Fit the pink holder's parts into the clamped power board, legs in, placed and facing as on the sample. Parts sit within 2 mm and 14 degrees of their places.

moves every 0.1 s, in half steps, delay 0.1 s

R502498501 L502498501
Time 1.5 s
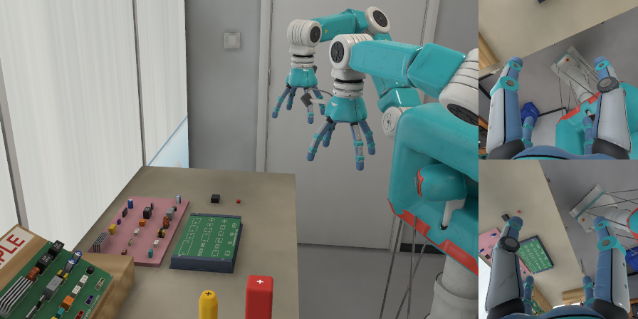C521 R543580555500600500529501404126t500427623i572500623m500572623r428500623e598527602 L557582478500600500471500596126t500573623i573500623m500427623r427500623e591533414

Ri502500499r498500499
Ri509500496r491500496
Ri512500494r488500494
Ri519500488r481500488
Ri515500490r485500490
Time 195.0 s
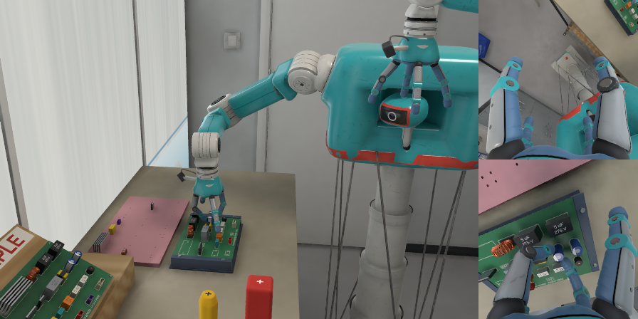C521 R481652534504600502595496531019t500484623i589500614m500516624r411500614e490594605 L587552475500600500402500520126t500573623i573500623m500427623r427500623e658512471

Ri506500496m500501500r494500496
R500494500i506500496
R497484503r496500497
R489474507500502500500i502500498
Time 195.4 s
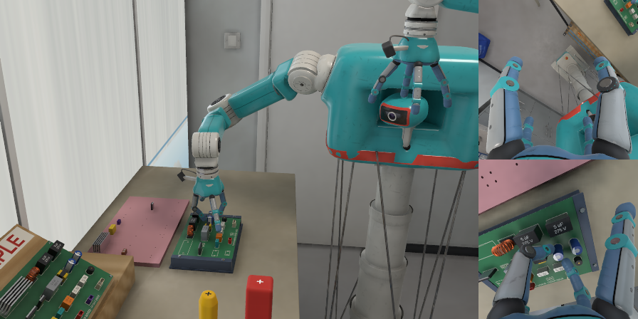C521 R481651534504600502595496531020t500483623i595500610m500517624r405500610e490594605 L587552475500600500402500520126t500573623i573500623m500427623r427500623e658512471

R470472521498508499500
R447476539496514501500t500504500m500496500r499500499
R423482554496520501500t500504499i501500499m500495498r501500500
R409488562497524501500t500503500i502500498m500497500r500500499
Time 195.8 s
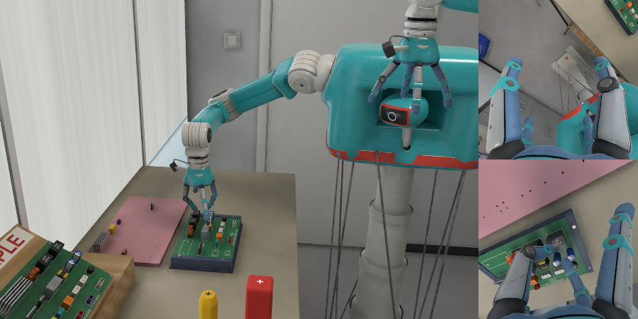C521 R473646540504600500597496524017t500485623i594500610m500516624r404500609e491590609 L587552475500600500402500520126t500573623i573500623m500427623r427500623e658512471

R402496566497524503500i503500497r498500498
R401502568494524504500
R404506567494524504500r497500497
R408510566496524505500r497500497
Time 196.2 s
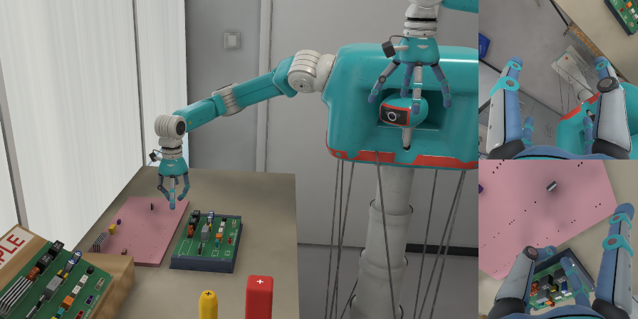C521 R454646552502600496600498508013t500487623i594500611m500514624r406500611e493587615 L587552475500600500402500520126t500573623i573500623m500427623r427500623e658512471

R422516556497522503500r497500497
R437520542499516504500r498500498e498512489
R462524525499510502500
R483524513
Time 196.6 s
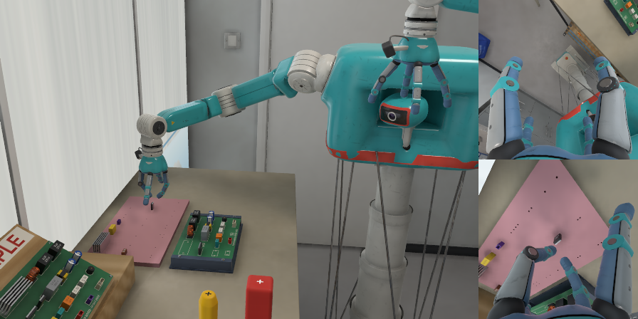C521 R436650565499600494600500491013t500487623i594500611m500514624r406500611e493587614 L587552476500600500402500520126t500573623i573500623m500427623r427500623e658512471

R494514504r498500498
R499504502r498500498
hold
Rr498500498
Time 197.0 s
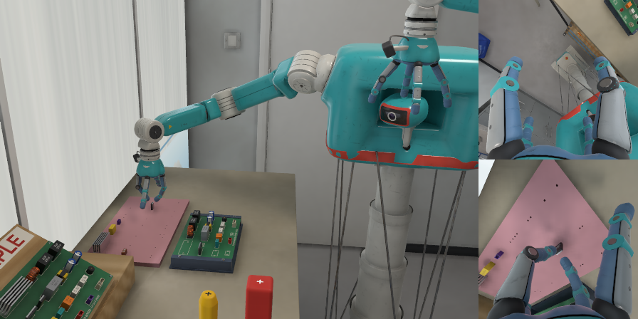C521 R434653566499600494600500490013t500487623i594500611m500514624r407500612e493589613 L587552476500600500402500520126t500573623i573500623m500427623r427500623e658512471

Rr498500498
Rr496500496
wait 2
R500508500
R500516500t500505500i502500498m500495500
R500516500t500506500m500494500
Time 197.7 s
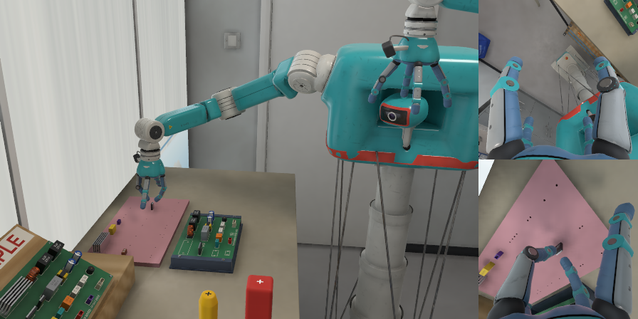C521 R435654566499600494600500490013t500487623i594500611m500514624r408500612e493589612 L587552476500600500402500520126t500573623i573500623m500427623r427500623e658512471

R501512498t500506500m500494500
R502506501t500506499m500493499
R502502501t500502499m500496498
Rt500503498i501500499m500494496r497500498
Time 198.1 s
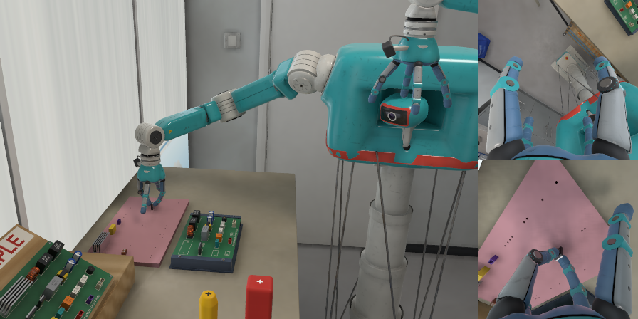C521 R435657566499600494600500490003t500493624i593500611m500509624r408500612e493591612 L587552475500600500402500520126t500573623i573500623m500427623r427500623e658512471

R500500500i500500499r499500499
Ri499500500
Rm500496498r501500501
Ri501500499r503500502
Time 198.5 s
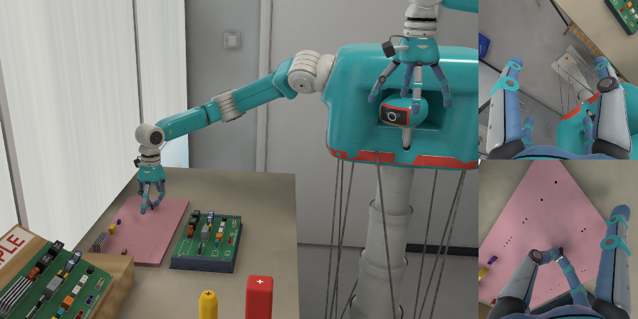C521 R435657566499600494600500490002t500493623i591500613m500508623r407500612e493591612 L587552475500600500402500520126t500573623i573500623m500427623r427500623e658512471

hold
R499496502
R499488502r502500501
R503478499499498502500
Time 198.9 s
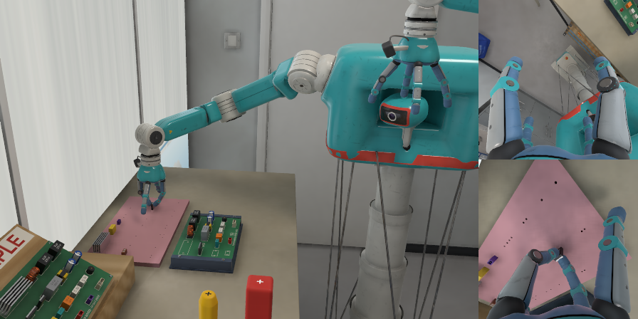C521 R435657566499600494600500490002t500493623i589500615m500509623r410500614e493591612 L587552475500600500402500520126t500573623i573500623m500427623r427500623e658512471

R511468485499478502500
R522464472500454500500
R534466455501430498500
R543470441500410500500
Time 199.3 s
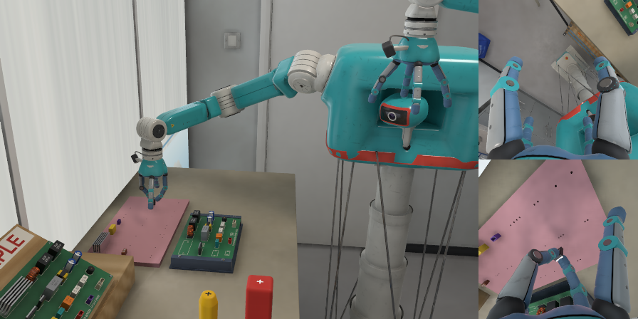C521 R438650562500600494599501514002t500493623i589500615m500509623r412500614e492587613 L587552476500600500402500520126t500573623i573500623m500427623r427500623e658512471

R548474434498400499500e479482482
R550476433498396499500e477486475
R550480433498396499500e474486470
R550482433500396500500
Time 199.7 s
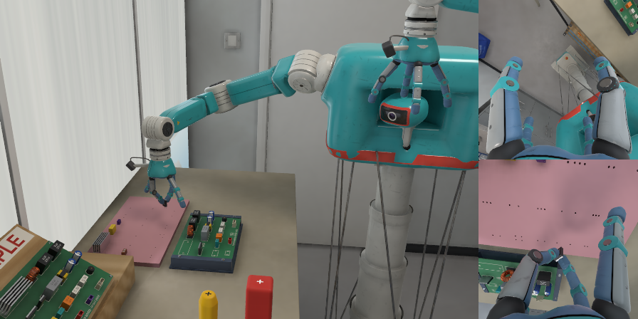C521 R447646549505600495570501571002t500493623i589500615m500509623r412500614e487583610 L587552476500600500402500520126t500573623i573500623m500427623r427500623e658512471

R550484433500396500500
R551486431500394500500
R550488433501396498500
R550490433499396497500e473492442
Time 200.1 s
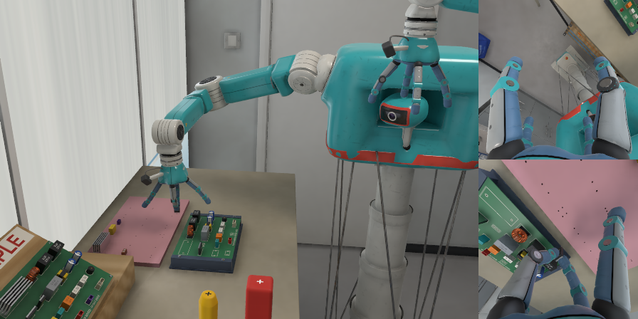C521 R459643532507600501489500599002t500493623i589500615m500509623r412500614e480578601 L587552475500600500402500520126t500573623i573500623m500427623r427500623e658512471

R550492433498396499500e478500440
R550494434498396499500e481502437
R550496434500398500500e484506434
R548504438500402500500e489514433
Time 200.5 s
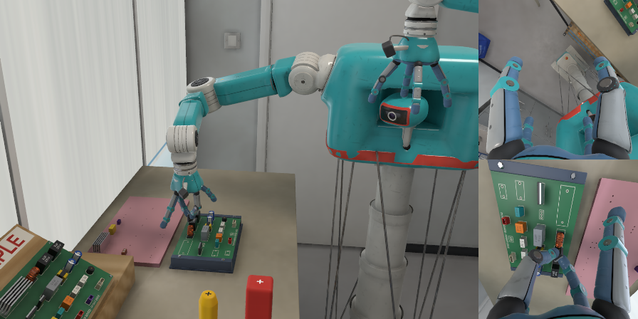C521 R469642519505600505428500569002t500493623i589500615m500509623r412500614e475577587 L587552475500600500402500520126t500573623i573500623m500427623r427500623e658512471

R541516448498418499500
R530526462498440499500
R515530480500468500500
R504530495
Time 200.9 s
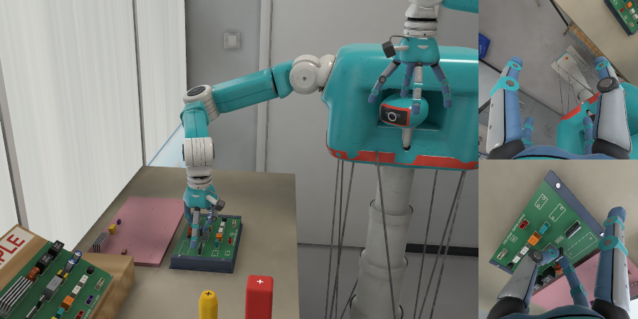C521 R478646507501600508401500511002t500493623i589500615m500509623r412500614e474581575 L587552475500600500402500520126t500573623i573500623m500427623r427500623e658512471

R502518501
hold
hold
hold
hold
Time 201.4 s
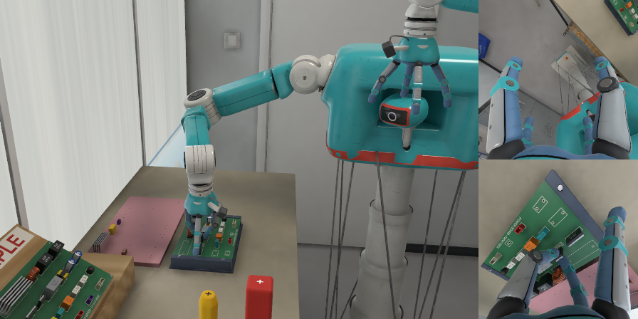C521 R478650507501600508401500510002t500493623i589500615m500509623r412500614e474583574 L587552475500600500402500520126t500573623i573500623m500427623r427500623e658512471

R501500503498500499500
R503502503496502499500
R502502501
R502502501
R502504501
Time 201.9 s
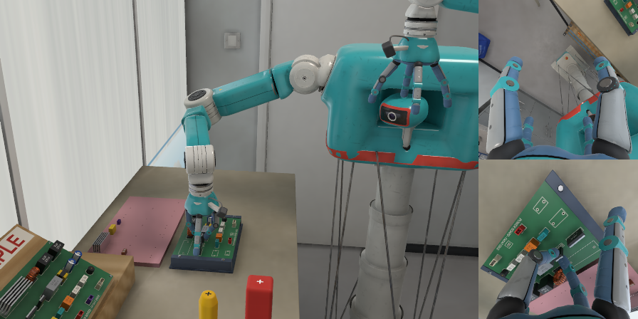C521 R478650507501600507401500511002t500493623i589500615m500509623r412500614e475584575 L587552475500600500402500520126t500573623i573500623m500427623r427500623e658512471

R502506501
hold
R499500502
hold
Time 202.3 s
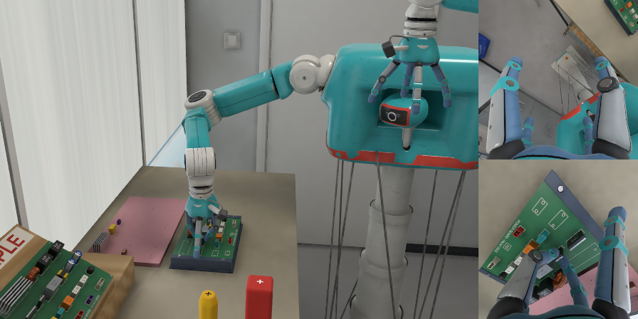C521 R478652507501600507401501511002t500493623i589500615m500509623r412500614e475584574 L587552475500600500402500520126t500573623i573500623m500427623r427500623e658512471

hold
hold
R499500502501500498500t500502499i501500499m500498499
R499502502501500496500t500499500i501500500m500499500
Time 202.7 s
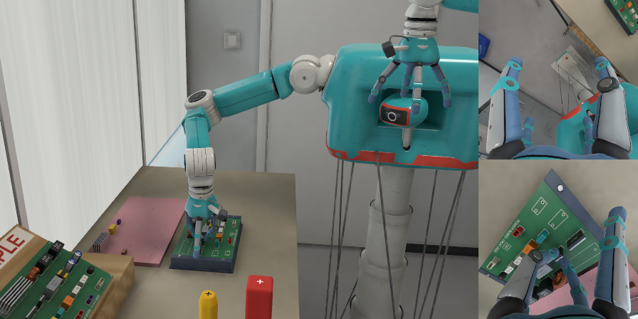C521 R478652507501600507401501511003t500493623i589500614m500509623r412500614e475584575 L587552475500600500402500520126t500573623i573500623m500427623r427500623e658512471

R500502500t500498500m500501500
Rt500497500i501500499m500503500
Rt500496500m500504500
Rt500496500i499500501m500504500
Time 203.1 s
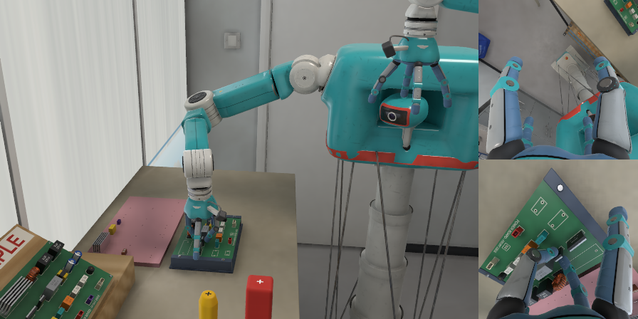C521 R478653507503600507401502511007t500490624i589500614m500510624r412500614e475585574 L587552475500600500402500520126t500573623i573500623m500427623r427500623e658512471

Ri504500497r496500497
Ri505500496m500501500r494500496
R499496502t500497500i505500495m500503500
R499486502t500492500m500508500r496500497
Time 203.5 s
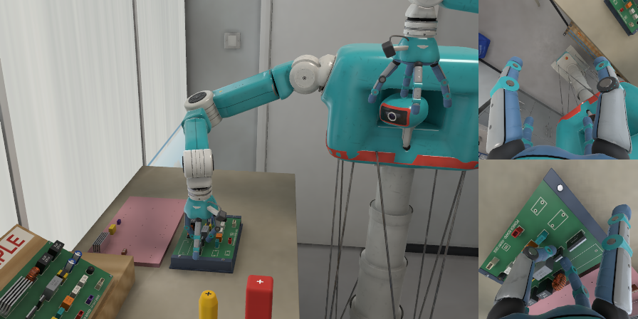C521 R478653507503600507401502511013t500487624i593500612m500513624r407500611e475585574 L587552475500600500402500520126t500573623i573500623m500427623r427500623e658512471

R492474504500498500500i503500497r498500498
R475466511
R454462518
R430464527497498501500r499500499e493464527
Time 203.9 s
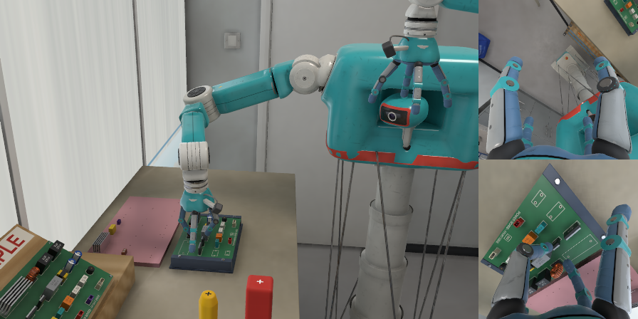C521 R476648508503600507401502510027t500479624i592500612m500520624r405500609e474581575 L587552475500600500402500520126t500573623i573500623m500427623r427500623e658512471

R413470534e495466528
R402476539499498502500e495466521
R401480538499498502500e497472516
R404486535497496501500e497484508
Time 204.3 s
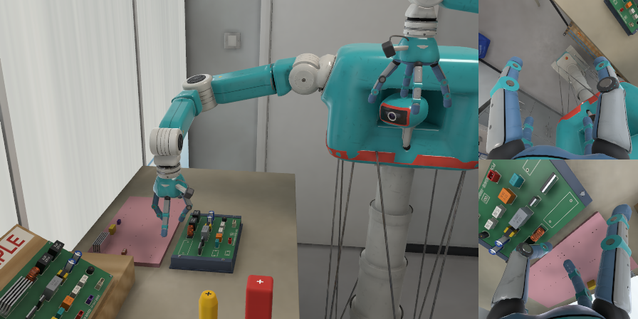C521 R455641515502600506400502509029t500479624i592500612m500521624r404500609e472573580 L587552476500600500402500520126t500573623i573500623m500427623r427500623e658512471

R413496532
R432506528499498502500
R453514520
R475510511
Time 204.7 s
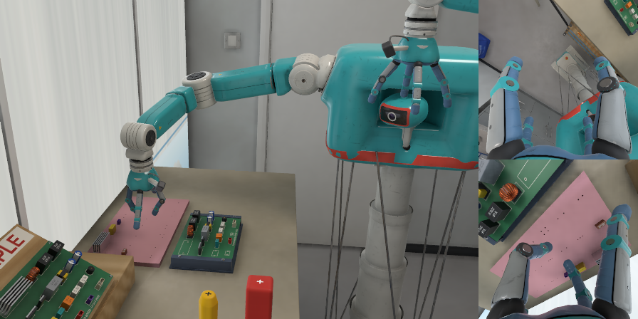C521 R439641521502600505400501507029t500479624i592500612m500521624r404500609e472571581 L587552475500600500402500520126t500573623i573500623m500427623r427500623e658512471

hold
hold
hold
B504500499
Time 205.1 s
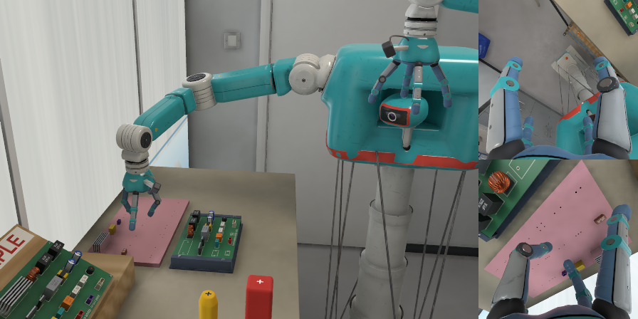C521 R436643522501600505400501507029t500479624i592500612m500521624r404500609e472572580 L587552475500600500402500520126t500573623i573500623m500427623r427500623e658512471

B516500496
B531500492
R499502491 B543500488
B549500485
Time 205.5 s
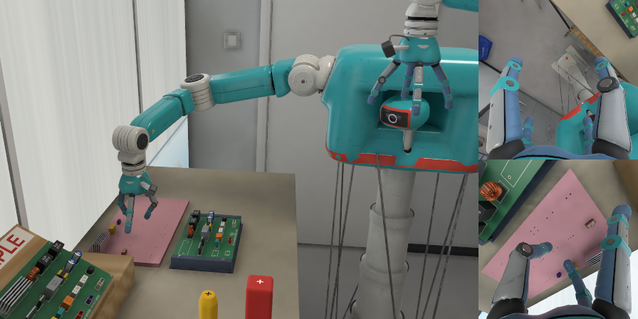C521 R434642516501600505400501508029t500479624i592500612m500521624r404500609e471572574 L585552468500600499402500521126t500573623i573500623m500427623r427500623e656512464

B548500484
B541499487
B528498495
B513498502
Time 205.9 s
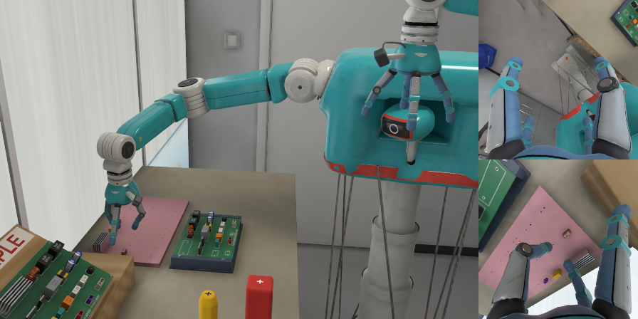C521 R429643505502600505401501513029t500479624i592500612m500521624r404500609e468572562 L577552449500600500403500525126t500573623i573500623m500427623r427500623e648512443

hold
hold
hold
hold
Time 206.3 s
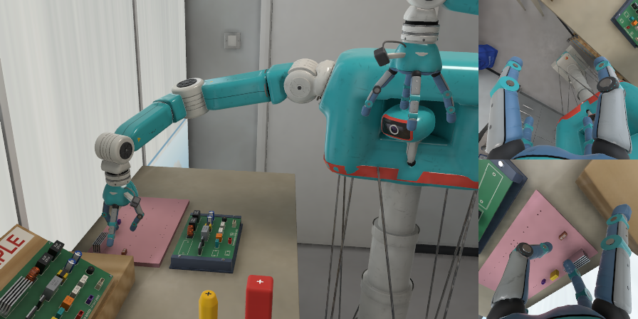C521 R429643503501600505401501512029t500479624i592500612m500521624r404500609e468572559 L577552448500600500403500525126t500573623i573500623m500427623r427500623e648512439

hold
hold
hold
hold
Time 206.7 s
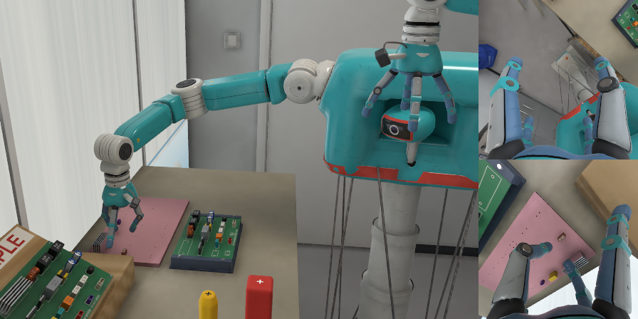C521 R428643502502600505401501512029t500479624i592500612m500521624r404500609e467572558 L577552447500600500403500525126t500573623i573500623m500427623r427500623e648512439

hold
R495488503 B500500500
R484480509
R459486520
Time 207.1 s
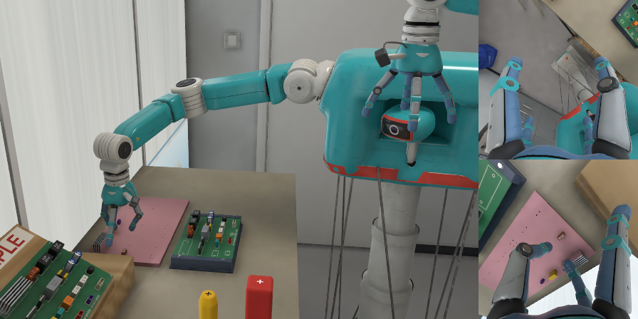C521 R428641503501600505401501512029t500479624i592500612m500521624r404500609e467572558 L577552448500600500403500525126t500573623i573500623m500427623r427500623e648512440

R437502529499498502500
R430518531
R436528527497498501500
R460530518
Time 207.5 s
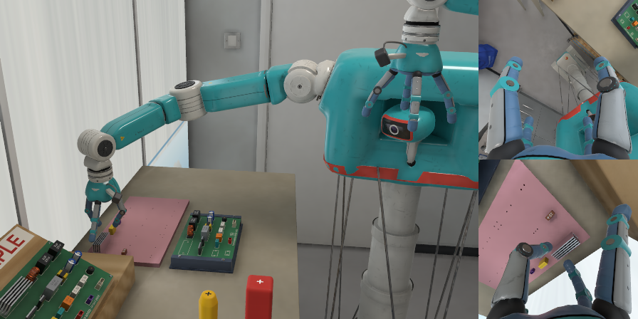C521 R415643509501600505401501511029t500479624i592500612m500521624r404500609e467573555 L577552448500600500403500525126t500573623i573500623m500427623r427500623e648512440

R482528509
R495514503
hold
R501498503
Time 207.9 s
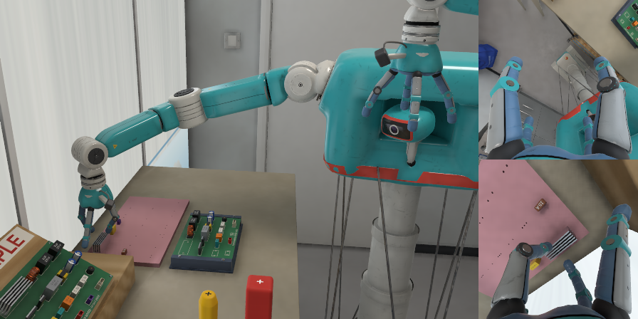C521 R411648510501600504401501510029t500479624i592500612m500521624r404500609e467577550 L577552448500600500403500525126t500573623i573500623m500427623r427500623e648512440

hold
hold
hold
R501516503501500503500
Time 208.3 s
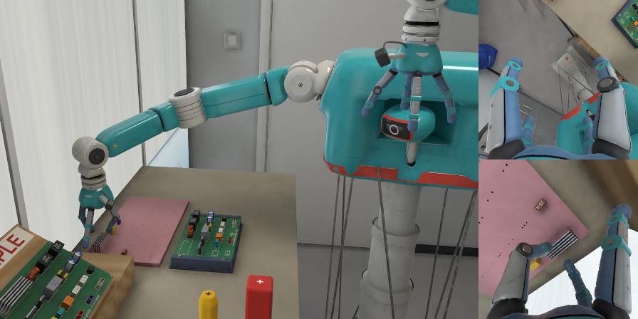C521 R411648510501600504401500510029t500479624i592500612m500521624r404500609e467577550 L577552448500600500403500525126t500573623i573500623m500427623r427500623e648512440

R503532505t500505500m500495500
R503530503t500506500m500494500
R500518500t500506499m500494499
R500506500t500506499m500493499
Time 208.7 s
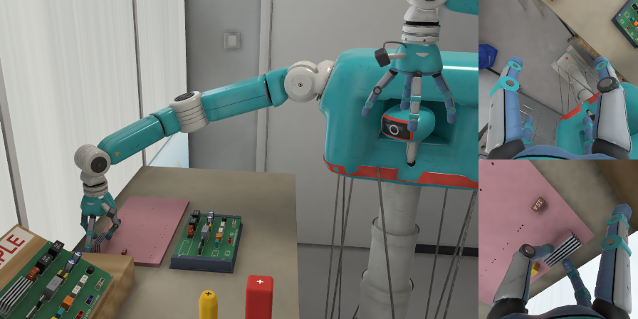C521 R411654511500600504401499510021t500483624i592500612m500517624r404500609e468580549 L577552448500600500403500525126t500573623i573500623m500427623r427500623e648512440

R502502501t500502499m500497499
Rt500505497i503500498m500492496r502500502
Rt500507496i499500501m500488494r505500504
R499500502i496500503
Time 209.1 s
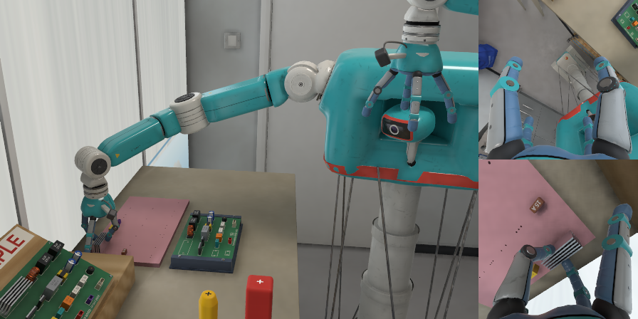C521 R411655510500600504401499510018t500485623i593500611m500516623r405500609e468580549 L577552448500600500403500525126t500573623i573500623m500427623r427500623e648512440

Ri494500505r505500504
Ri494500504r505500504
Ri495500504r505500504
R502496501i496500503r506500504
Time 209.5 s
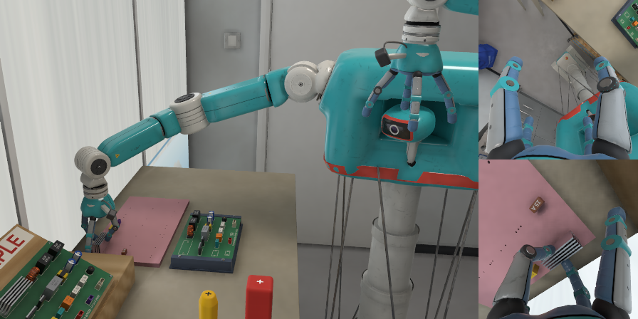C521 R411655511500600504401499510017t500485623i587500616m500516623r411500614e468580548 L577552448500600500403500525126t500573623i573500623m500427623r427500623e648512440

R502486501i495500503r506500504
R504474501i498500501r506500504
R517454499499500502500r506500503
R539440498i498500501e496464549
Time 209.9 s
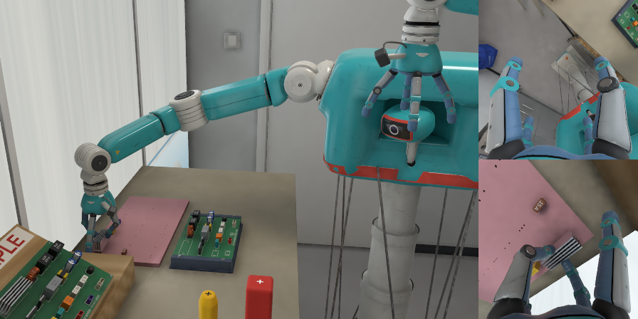C521 R412651511499600505401499510017t500485623i583500619m500516623r417500619e468579550 L577552448500600500403500525126t500573623i573500623m500427623r427500623e648512440

R571436495
R600442492i497500502r504500502
R620452488
R627462486e510460546
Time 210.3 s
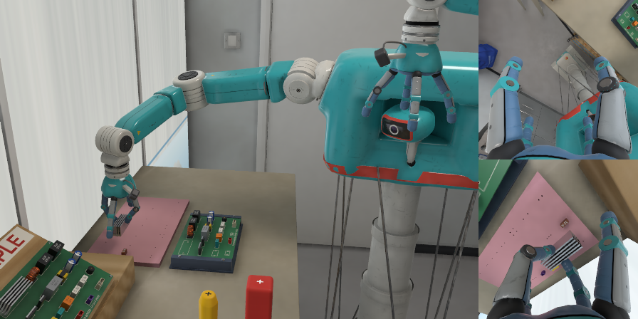C521 R425640509498600504401498510017t500485623i581500620m500516623r421500620e468568563 L577552448500600500403500525126t500573623i573500623m500427623r427500623e648512440

R627474486
R624482489i501500499
R611492489
R592504491
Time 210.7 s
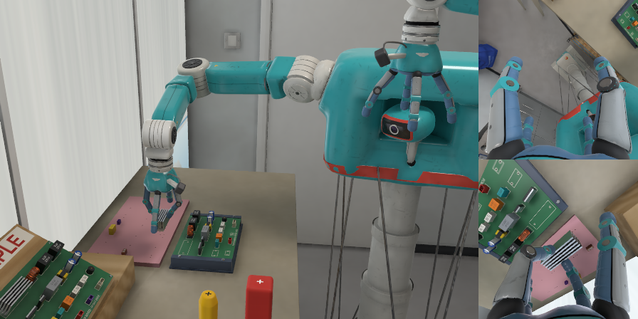C521 R456635506498600504401498510017t500485623i580500620m500516623r424500622e470561571 L577552448500600500403500525126t500573623i573500623m500427623r427500623e648512440

R559516495i498500501
R530520498
R511514499
hold
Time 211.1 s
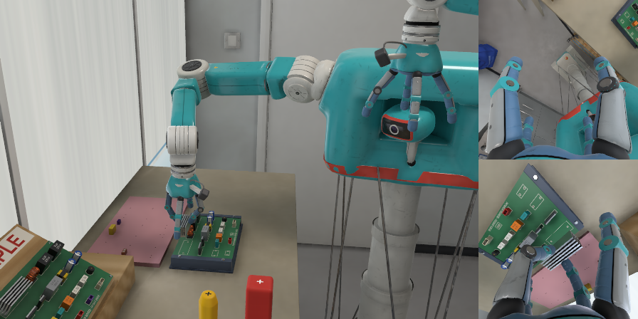C521 R467638504498600504401498510017t500485623i579500620m500516623r424500622e470562571 L577552448500600500403500525126t500573623i573500623m500427623r427500623e648512440

hold
hold
hold
R501506503499500497500
R501516503
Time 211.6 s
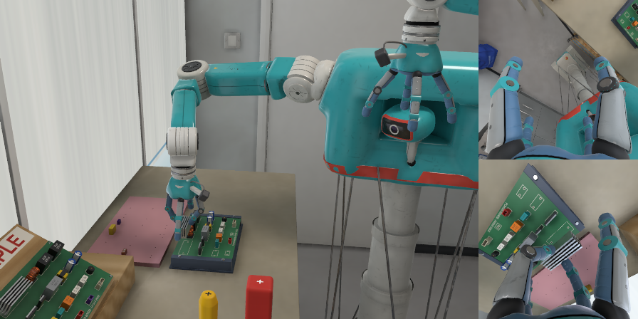C521 R467639504499600504401498510017t500485623i579500621m500516623r424500622e470562571 L577552448500600500403500525126t500573623i573500623m500427623r427500623e648512440

R502524501499500497500
R500526500
R500528500
R500526500
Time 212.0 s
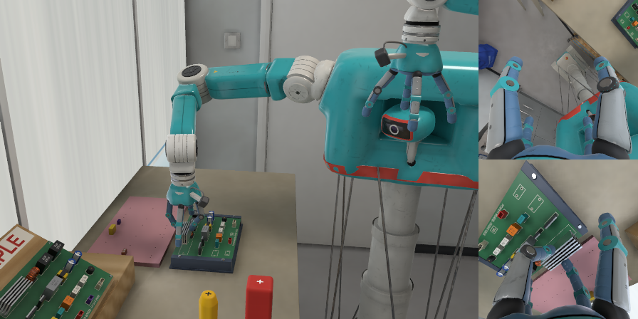C521 R467644504500600503401500510017t500485623i579500621m500516623r424500622e470566571 L577552448500600500403500525126t500573623i573500623m500427623r427500623e648512440

R502516501
R499502502
hold
hold
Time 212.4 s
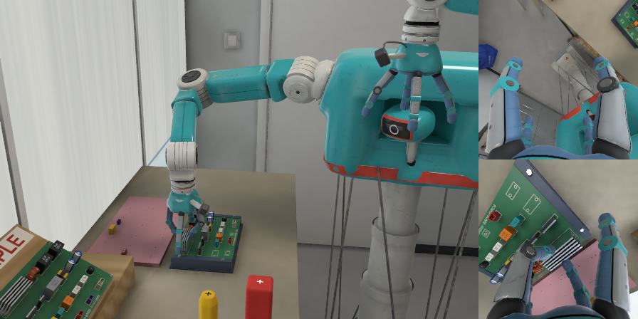C521 R467648504500600503401500510017t500485623i579500621m500516623r424500622e470568570 L577552448500600500403500525126t500573623i573500623m500427623r427500623e648512440

hold
R501498503497500501500
R501500503
R501502503
R500502500499500502500
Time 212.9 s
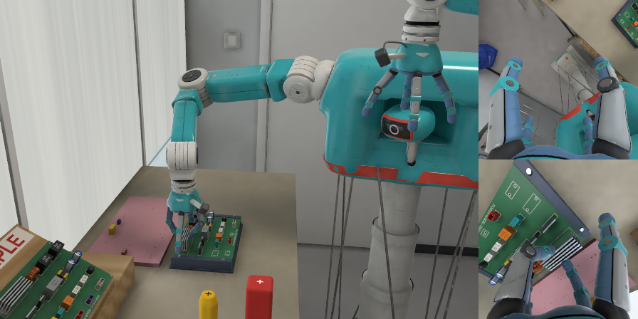C521 R467648504500600502401500510017t500485623i579500621m500516623r424500622e471568571 L577552448500600500403500525126t500573623i573500623m500427623r427500623e648512440

R500504500
R502504501
R499502502
R499500502
